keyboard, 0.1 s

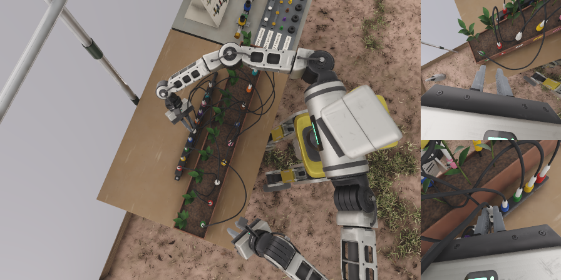R -82 1035 267, 48 67 -56, -76 -1 -65, 11. L 79 834 -125, -44 89 14, 77 30 56, 24. Base. Camera 1135, 0 98 20, 100 0 0

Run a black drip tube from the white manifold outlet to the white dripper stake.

R> f5 w1 x11
